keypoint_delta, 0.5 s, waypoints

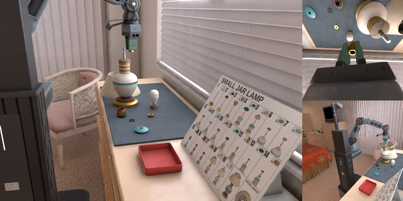R -92 179 1267, 0 100 1, -47 -1 88, 16. Base. Camera 498, 0 33 94, 100 0 0

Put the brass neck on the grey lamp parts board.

R528620433495500502507500498
